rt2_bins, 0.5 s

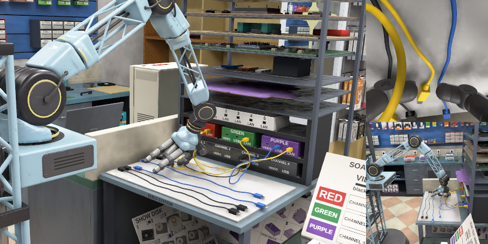R 736 156 23, -7 44 -90, -99 6 11, 22, tips 0 -24 157, 30 125 157, 0 21 160, -30 125 157. Base. Camera -443 -998 579, 71 67 -23, 69 -72 3

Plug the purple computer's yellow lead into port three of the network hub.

0 128 136 125 128 128 128 218 128 128 128 128 128 128 128 128 128 128 128 128 128 128 128
